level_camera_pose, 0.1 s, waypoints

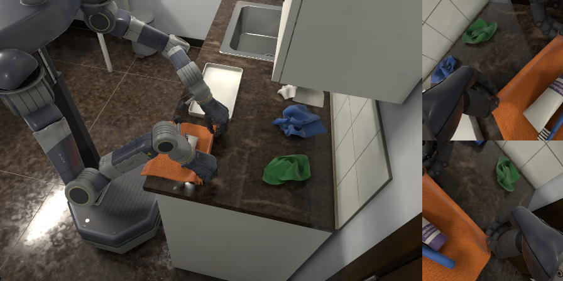R 0 824 504, -5 100 0, 100 5 2, 0, tips 16 43 122, 23 58 125, 6 56 124, -11 42 56, -22 42 51. L 39 824 690, -5 100 3, -90 -6 43, 1, tips 16 -42 122, 22 -58 125, 4 -57 125, -13 -54 122, -28 -56 110. Base. Camera 1761, 3 79 62, 100 -3 0
R500706376495600500600505502000t500500500i500500500m500500500r500500500l500500500 L510706422495600503410494543001t500500500i500500500m500500500r500500500l500500500 B500500500

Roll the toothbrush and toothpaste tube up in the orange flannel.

R496700376t500509497i499494498m500495498l501499500 L506700424495600503410494543000t500491496i499509497m500502499l500499500
